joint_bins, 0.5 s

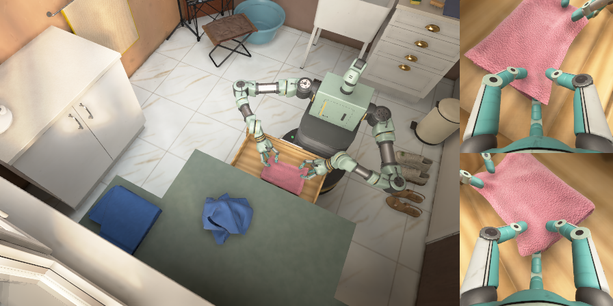R joints 75 69 -78 119 -95 58 -82, 462 -207 726, 26 64 -72, 41 -75 -52, 36, tips 0 -26 146, 23 13 147, -22 13 146. L joints 73 35 -76 128 -137 72 -35, 437 -22 727, 27 -64 -72, -41 -75 52, 36, tips 0 26 147, 23 -13 147, -23 -13 147. Torso joints 109. Base. Camera 1254 -58 2183, -43 -23 -87, -47 88 0

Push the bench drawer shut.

127 140 130 131 137 130 116 67 128 127 128 128 128 128 128 128 128 129 138 131 139 131 129 129 69 128 129 128 129 127 128 128 128 128 128 128 128 128
